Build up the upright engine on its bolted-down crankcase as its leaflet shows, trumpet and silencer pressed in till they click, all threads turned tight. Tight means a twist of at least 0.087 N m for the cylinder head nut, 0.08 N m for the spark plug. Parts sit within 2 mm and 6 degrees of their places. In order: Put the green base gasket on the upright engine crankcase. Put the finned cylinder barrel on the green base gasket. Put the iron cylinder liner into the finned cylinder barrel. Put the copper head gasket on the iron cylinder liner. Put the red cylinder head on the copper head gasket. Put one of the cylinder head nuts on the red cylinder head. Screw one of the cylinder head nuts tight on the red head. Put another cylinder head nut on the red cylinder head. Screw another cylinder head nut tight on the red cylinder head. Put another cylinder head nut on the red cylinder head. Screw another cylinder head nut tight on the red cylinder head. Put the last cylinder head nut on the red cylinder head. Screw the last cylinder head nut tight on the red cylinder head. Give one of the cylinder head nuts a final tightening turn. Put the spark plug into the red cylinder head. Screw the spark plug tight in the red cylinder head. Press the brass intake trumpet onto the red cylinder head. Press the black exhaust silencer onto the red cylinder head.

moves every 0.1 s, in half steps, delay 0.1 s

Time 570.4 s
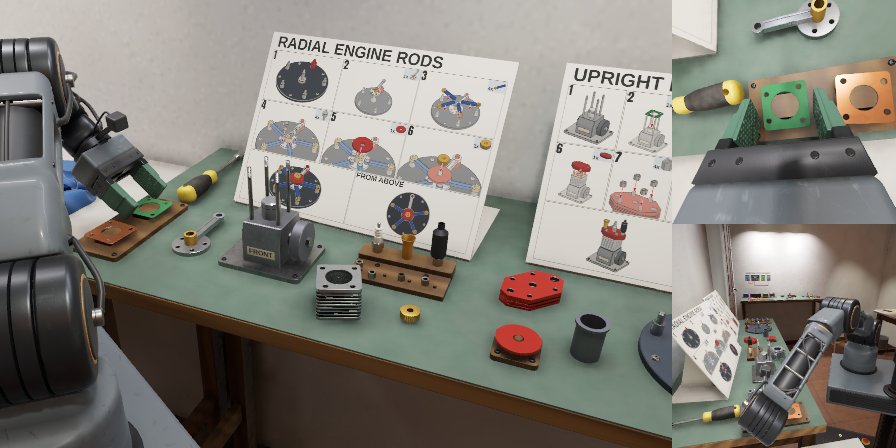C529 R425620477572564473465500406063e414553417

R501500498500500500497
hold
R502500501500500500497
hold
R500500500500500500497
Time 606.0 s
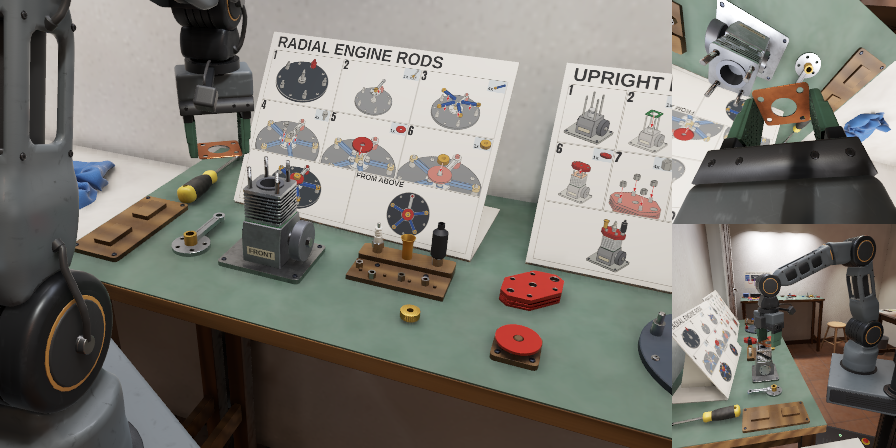C529 R464585449499600500408499462058e443508371

R572476490498392499500
R558494491498412499500
R541514493500436500500
R522530498501466498500
R507536499501488498500
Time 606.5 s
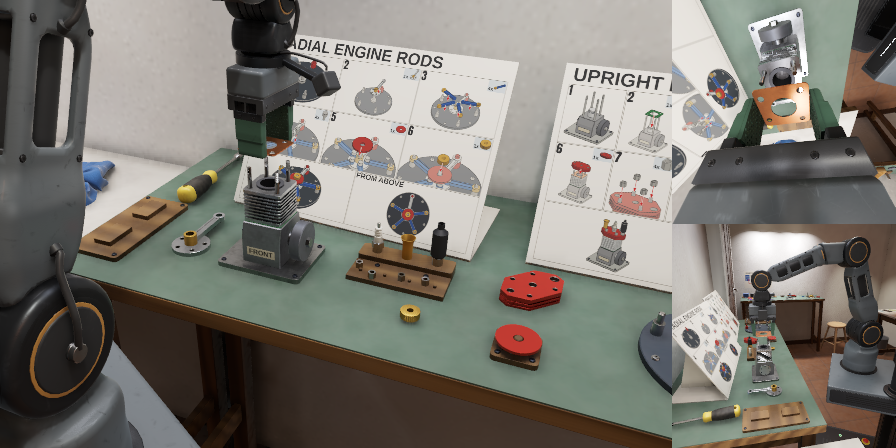C529 R479583447499600500463499407058e448509372

R500524500
hold
hold
hold
R497500501500502500500
hold
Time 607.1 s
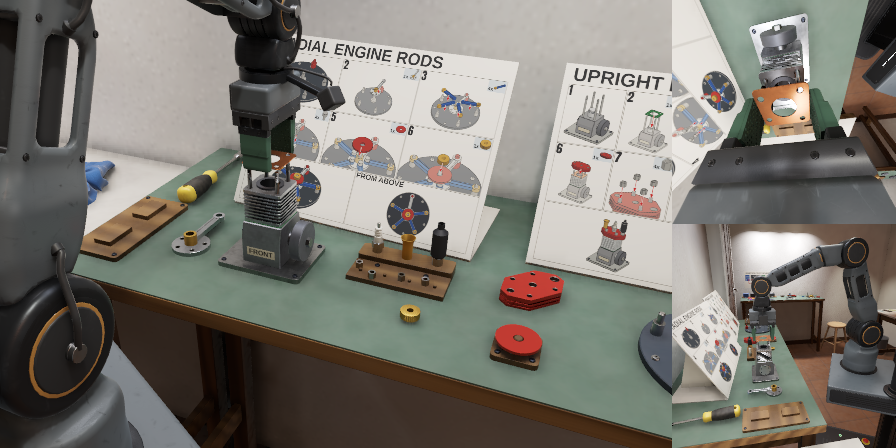C529 R479587447499600500464499407058e448509373

R500500500
hold
hold
R500504500
R500510500
R500514500
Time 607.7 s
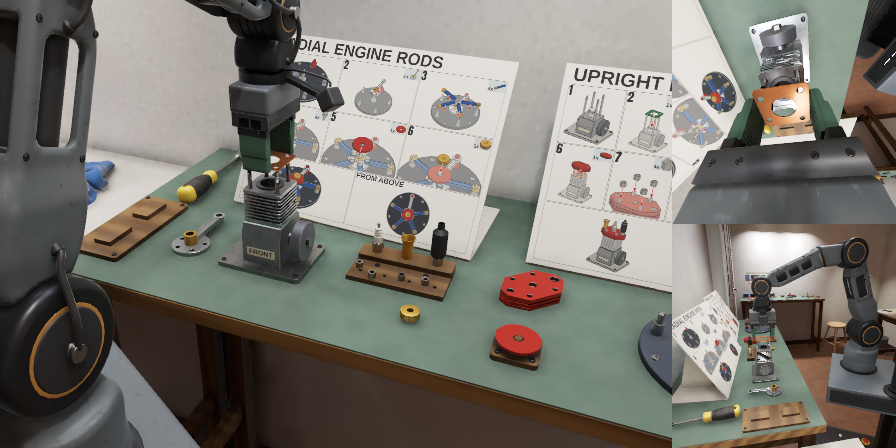C529 R479588447499600500464500407058e448509373

R500512500
hold
hold
hold
hold
R500514500
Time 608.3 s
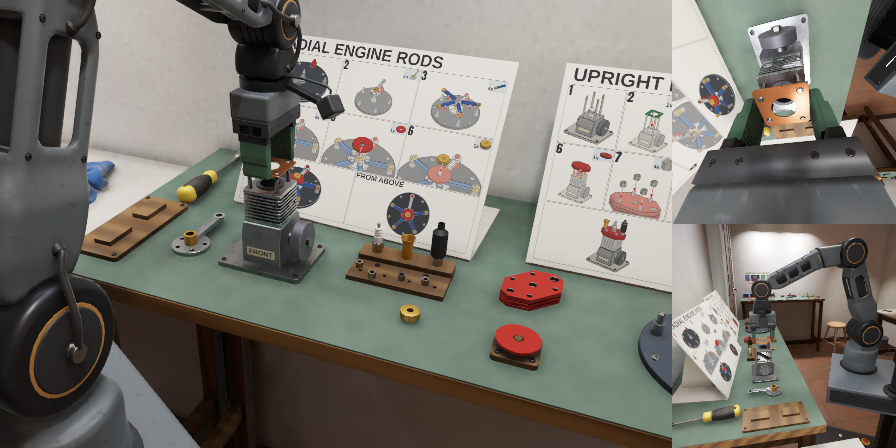C529 R479590447499600499464499407058e449510374

R500528500
R499530502
R499522502
hold
hold
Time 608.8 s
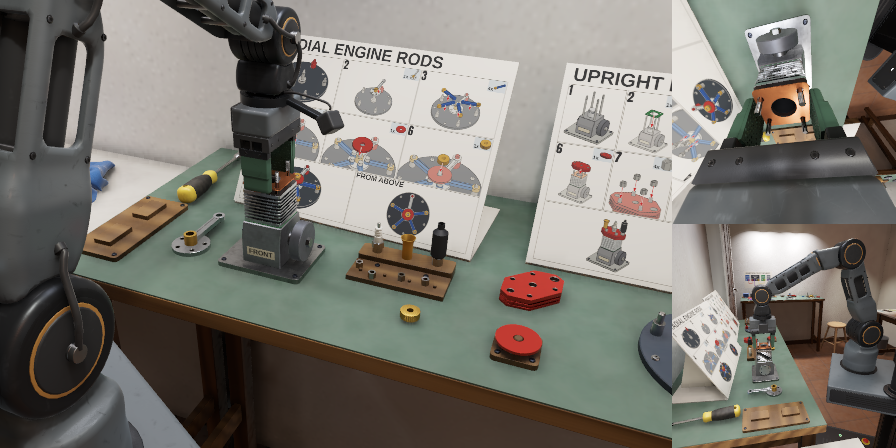C529 R479596447499600499464499407058e449510376

R500500500
hold
R500500500500500500507
hold
hold
hold
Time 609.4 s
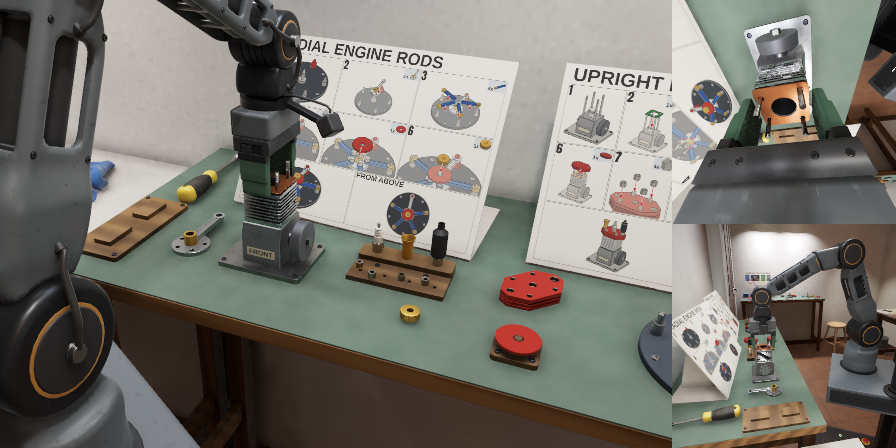C529 R479596447499600499464499407065e449510376

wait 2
R500484500
R502466501500502500509
R513446501500510500500
R532438500500522500500
R564460501500544500500
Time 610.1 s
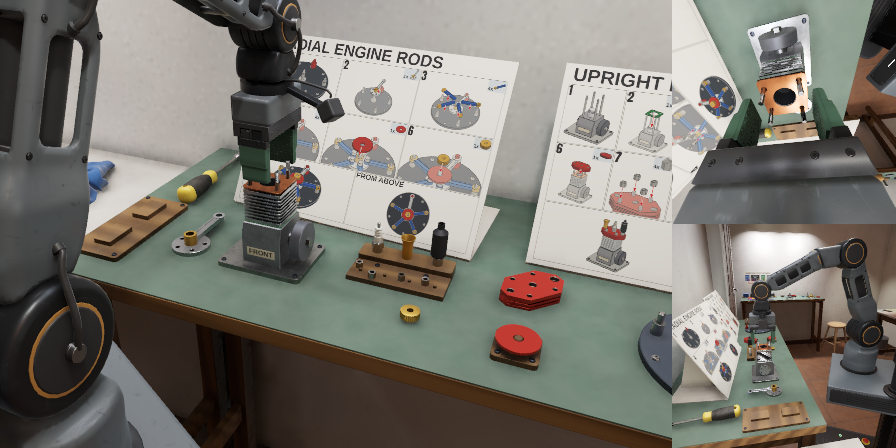C529 R481587447500600500459499409065e449510373

R590492502500564500500
R610518504500576500500
R615528502500580500500
R620532498500584500500
R621532492501586498500
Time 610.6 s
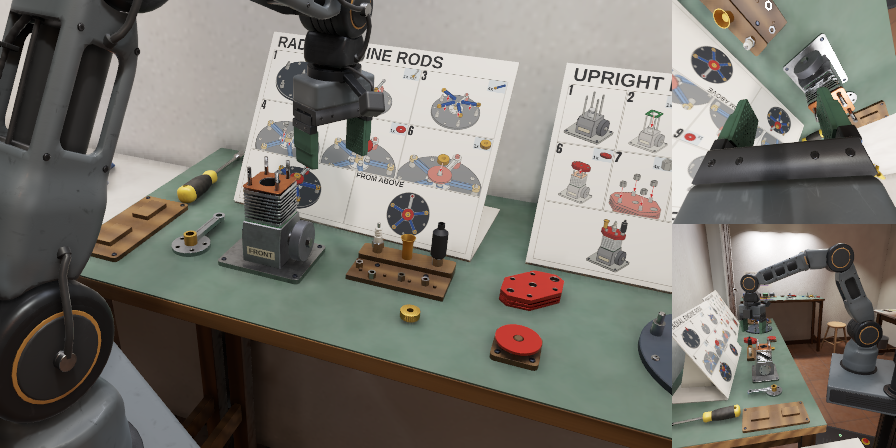C529 R504587448499600500417499444074e459514380

R619532484501586498500
R617532476501586498500
R616534468499586497500
R614534460499586497500
R611532452501586498500
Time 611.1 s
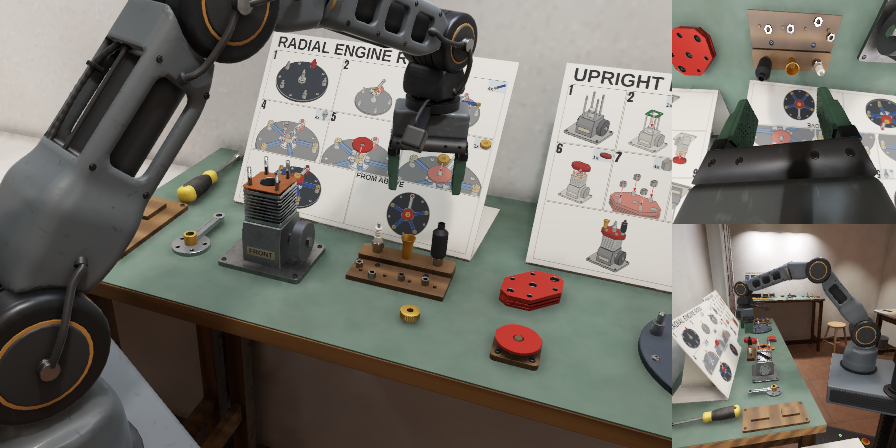C529 R539597442500600500404500528074e479527386

R608532446500586500500
R605532444500584500500
R600534448501578498500
R577540460501560498500
R549546474498538499500
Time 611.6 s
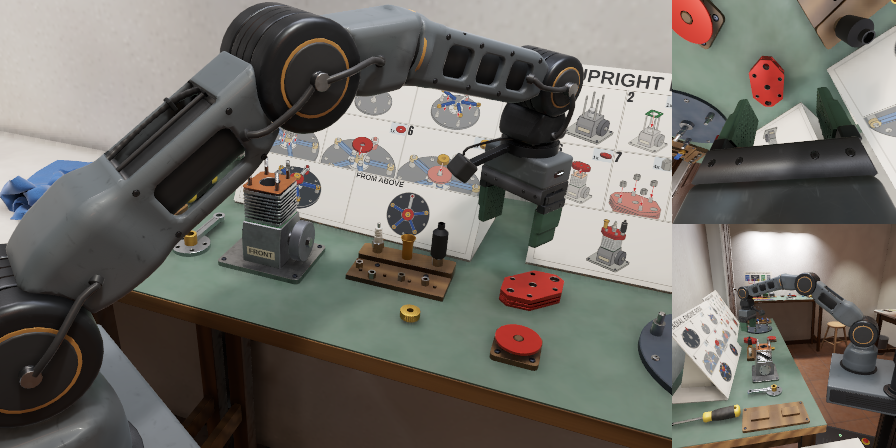C529 R566605427500600500450500587074e496542384

R523546488498518499500
R508538498
R500522500501500498500
hold
hold
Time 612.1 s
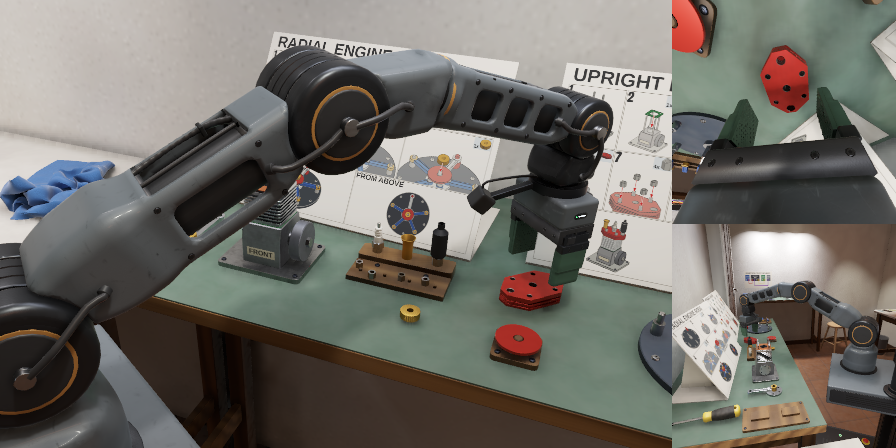C529 R571615425500600500461500592074e498546384

hold
hold
R498512503
R495526504
R495540504
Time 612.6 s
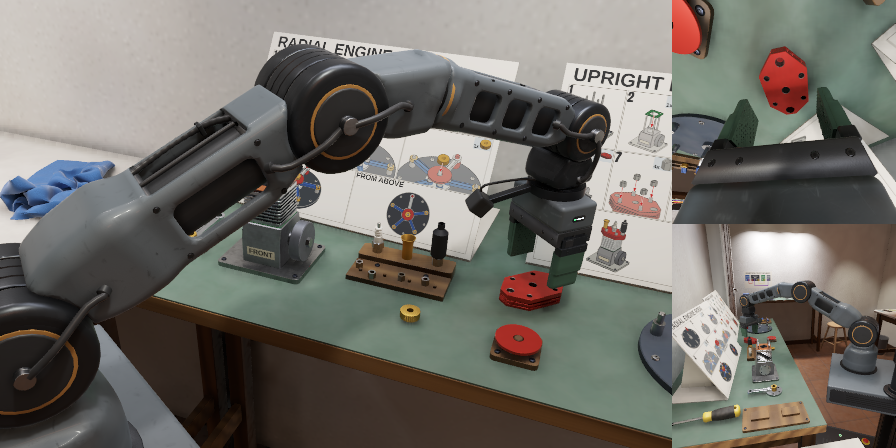C529 R570617426500600500461500592074e498547384

R498544503500498500500
R499540502
R500528500
R500512500
R500504500
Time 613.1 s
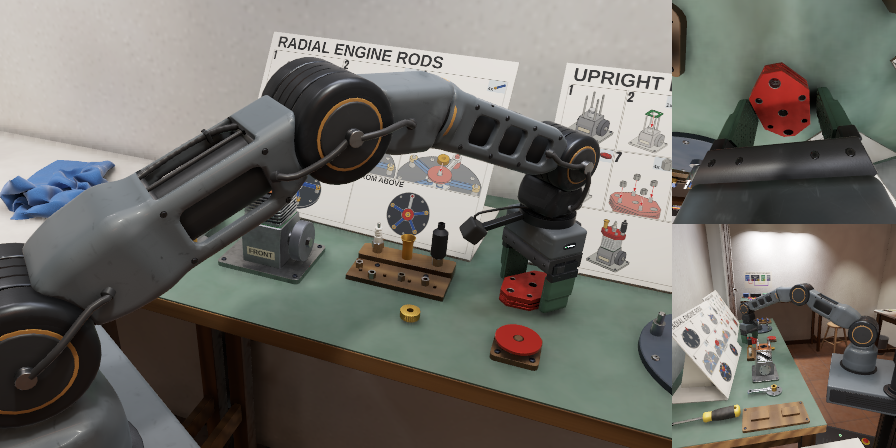C529 R570626426500600500460500592074e500550385

hold
R500500500500500500493
hold
hold
hold
R500500500500500500493
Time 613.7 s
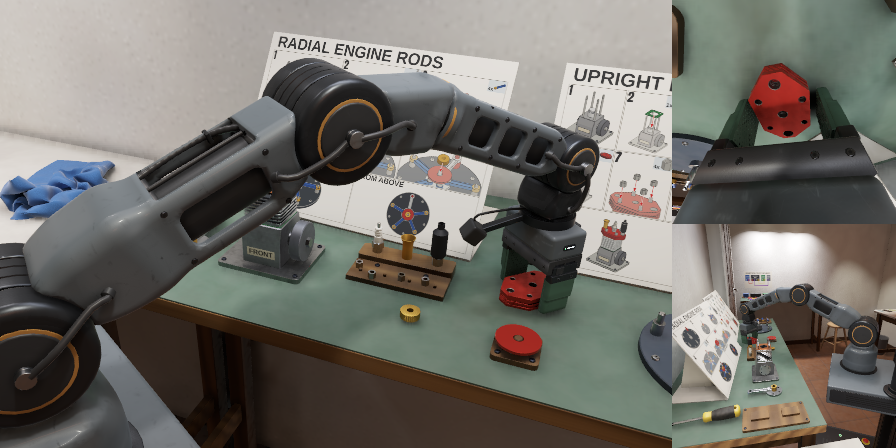C529 R570626426500600500460500592068e500550385

hold
R500500500500500500493
hold
R500500500500500500493
hold
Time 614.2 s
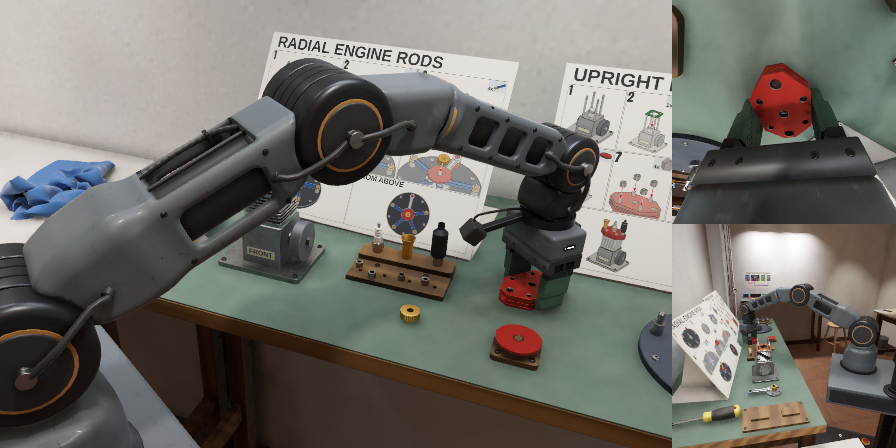C529 R570626426500600500460500592058e500550385

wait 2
R500484500
R497462498
R485434498500504500500
R464416498500508500500
R434420500500516500500
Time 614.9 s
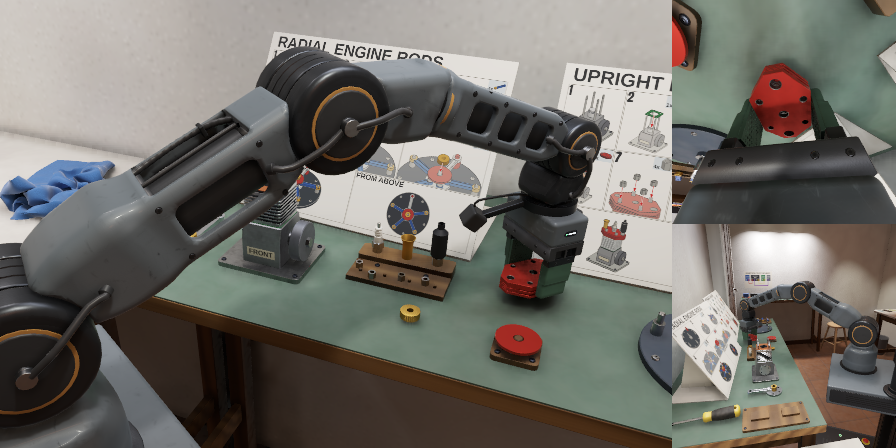C529 R569619426500600500461500592058e498546384

R403434497500522500500
R388448495499526502500
R383454497499526502500
R380458502499528502500
R381458509500528500500
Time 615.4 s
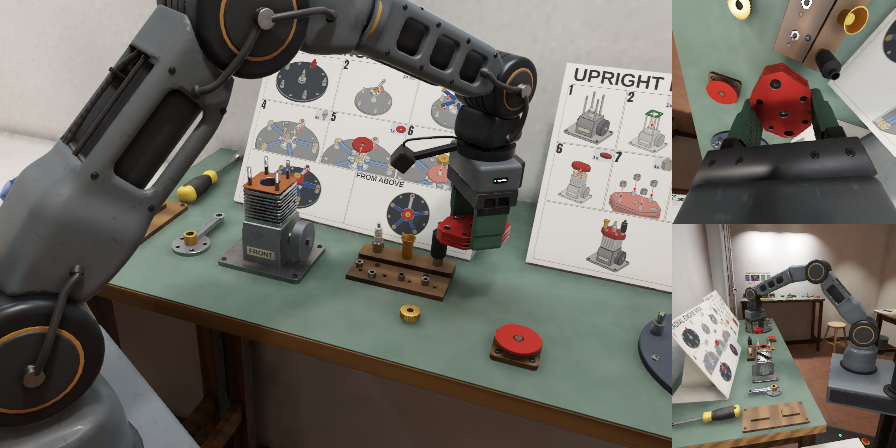C529 R544602425500600500480500598058e479523378

R381458516502528501500
R384458523501528503500
R386458532499528502500
R388458541499528502500
R390458549501528503500
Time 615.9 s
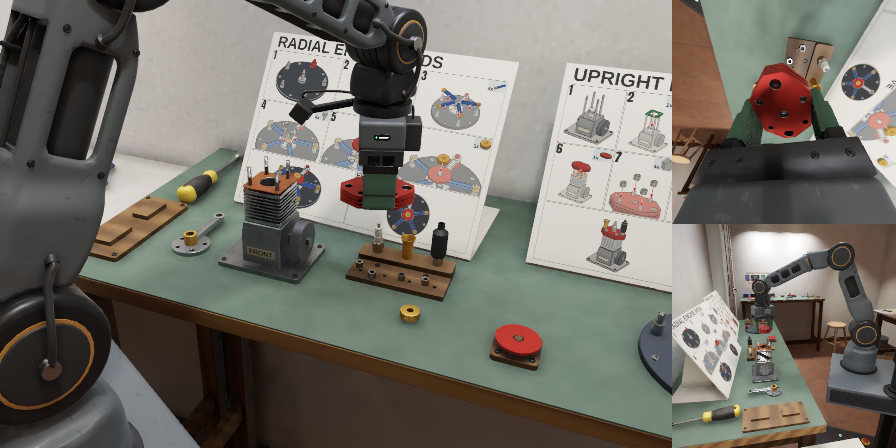C529 R513590430500600500506500600058e459511371

R395458553502528501500
R399460554500528500500
R406466550499526502500
R430490539501518503500
R456512526502512501500
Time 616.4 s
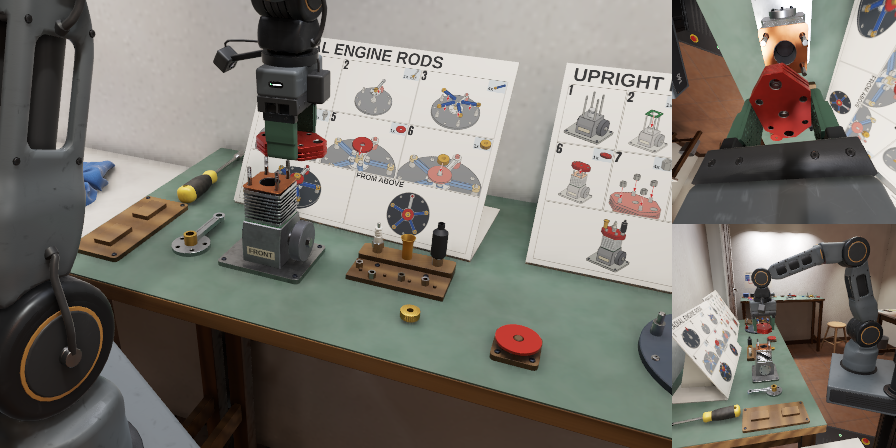C529 R483580445500600499532501595058e448508370

R479530513
R493532505
R500522500
hold
hold
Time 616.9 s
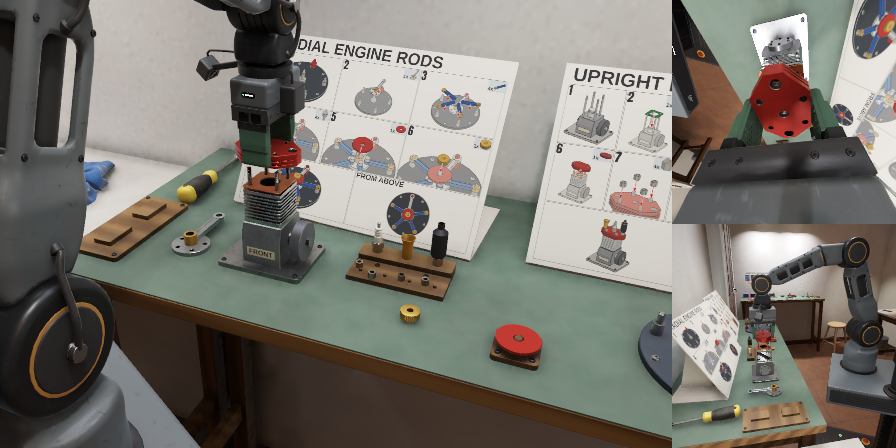C529 R479586447500600500536500593058e448509372

hold
hold
R502498501
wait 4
R499498497
hold
hold
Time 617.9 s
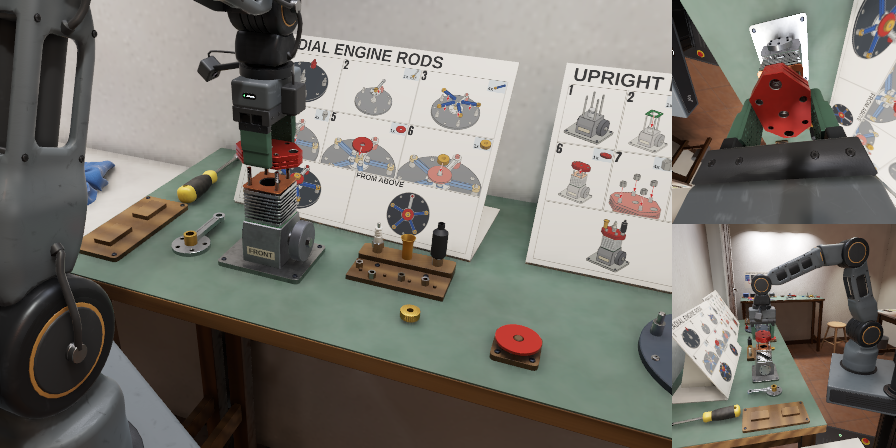C529 R479586447500600500536500593058e448509372

R500500500
hold
R500500500
R500504500
R500508500
R500510500
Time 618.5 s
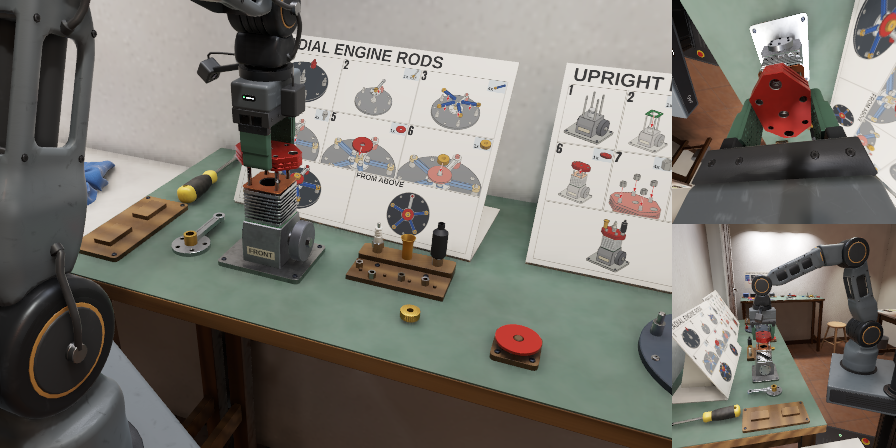C529 R479587447500600500536500593058e448509372

R500510500
hold
hold
hold
R500512500
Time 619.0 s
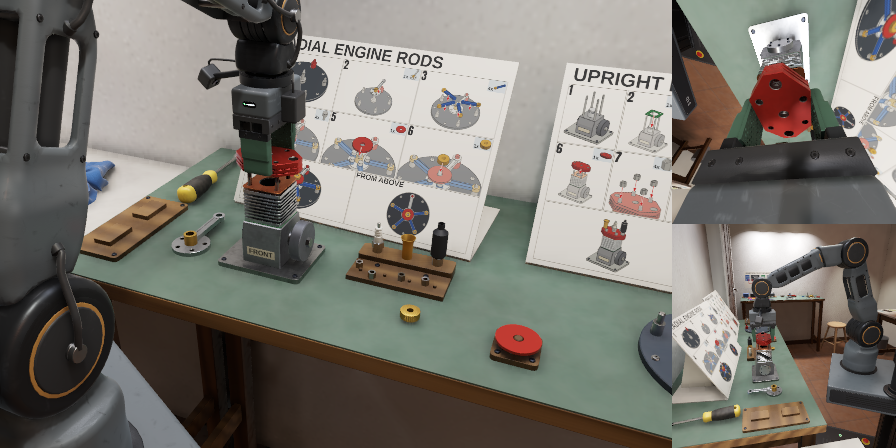C529 R479589447500600500536500593058e448509373

R500526500
R500528500
R500520500
hold
R500502500
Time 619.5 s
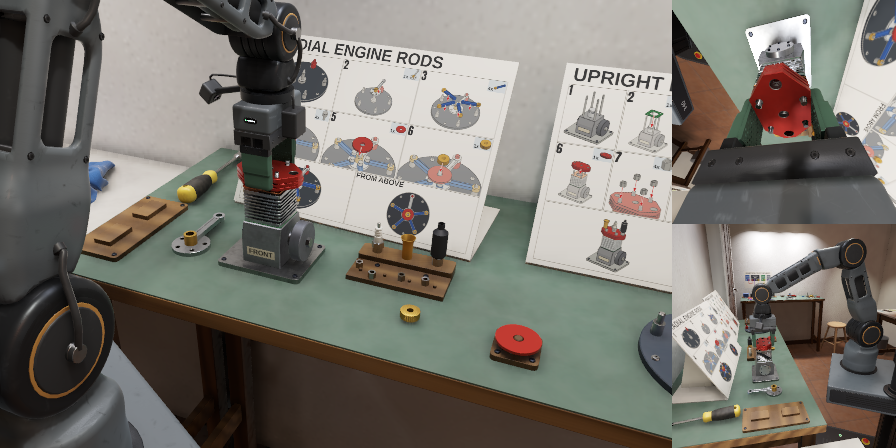C529 R479594447500600500536500593058e449510375

hold
hold
R500500500500500500510
R500500500500500500507
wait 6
R500484500
